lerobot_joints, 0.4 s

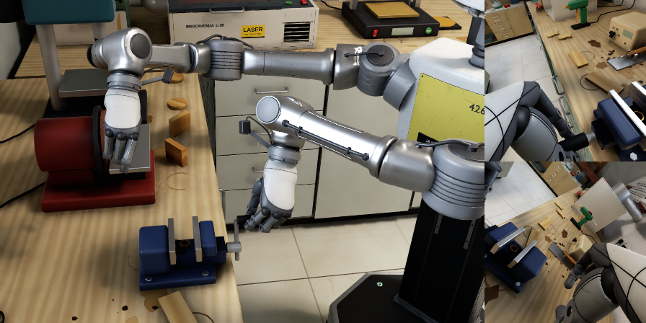R joints 67 67 -38 61 -80 75 128, 737 -399 1037, 19 -9 -98, 59 81 5, 15, tips 16 29 122, 18 73 124, 7 46 80, -11 43 71. L joints 99 14 -72 77 -116 99 -37, 606 -166 940, 20 -35 -91, -58 -80 17, 9, tips 14 -22 134, 21 -47 133, 7 -48 68, -11 -46 60. Torso joints 604. Camera 1200 404 1645, -59 -59 -55, -71 70 1
{"right_j1.pos": 66.6, "right_j2.pos": 67.4, "right_j3.pos": -37.9, "right_j4.pos": 61.0, "right_j5.pos": -79.9, "right_j6.pos": 75.1, "right_j7.pos": 127.7, "right_grip.pos": 14, "right_thumb_x.pos": 16.1, "right_thumb_y.pos": 28.8, "right_thumb_z.pos": 122.2, "right_index_x.pos": 17.7, "right_index_y.pos": 73.1, "right_index_z.pos": 123.9, "right_middle_x.pos": 6.5, "right_middle_y.pos": 46.4, "right_middle_z.pos": 80.3, "right_ring_x.pos": -10.9, "right_ring_y.pos": 43.3, "right_ring_z.pos": 71.3, "left_j1.pos": 98.8, "left_j2.pos": 13.6, "left_j3.pos": -72.0, "left_j4.pos": 77.0, "left_j5.pos": -115.8, "left_j6.pos": 99.4, "left_j7.pos": -36.9, "left_grip.pos": 9, "left_thumb_x.pos": 14.0, "left_thumb_y.pos": -22.3, "left_thumb_z.pos": 133.6, "left_index_x.pos": 20.6, "left_index_y.pos": -46.6, "left_index_z.pos": 132.8, "left_middle_x.pos": 6.6, "left_middle_y.pos": -48.3, "left_middle_z.pos": 67.7, "left_ring_x.pos": -10.9, "left_ring_y.pos": -46.2, "left_ring_z.pos": 60.4, "t1.pos": 603.7}

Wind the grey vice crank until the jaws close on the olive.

{"right_j1.pos": 66.5, "right_j2.pos": 67.4, "right_j3.pos": -37.9, "right_j4.pos": 60.9, "right_j5.pos": -79.9, "right_j6.pos": 75.0, "right_j7.pos": 127.6, "right_grip.pos": 14, "right_thumb_x.pos": 16.3, "right_thumb_y.pos": 28.9, "right_thumb_z.pos": 122.2, "right_index_x.pos": 17.7, "right_index_y.pos": 73.0, "right_index_z.pos": 123.9, "right_middle_x.pos": 6.5, "right_middle_y.pos": 46.5, "right_middle_z.pos": 80.5, "right_ring_x.pos": -10.9, "right_ring_y.pos": 43.3, "right_ring_z.pos": 70.7, "left_j1.pos": 98.9, "left_j2.pos": 13.3, "left_j3.pos": -71.8, "left_j4.pos": 76.9, "left_j5.pos": -115.6, "left_j6.pos": 99.5, "left_j7.pos": -36.8, "left_grip.pos": 10, "left_thumb_x.pos": 14.0, "left_thumb_y.pos": -21.2, "left_thumb_z.pos": 133.6, "left_index_x.pos": 20.0, "left_index_y.pos": -47.1, "left_index_z.pos": 133.0, "left_middle_x.pos": 6.6, "left_middle_y.pos": -48.3, "left_middle_z.pos": 67.6, "left_ring_x.pos": -10.9, "left_ring_y.pos": -45.4, "left_ring_z.pos": 60.8, "t1.pos": 603.9}
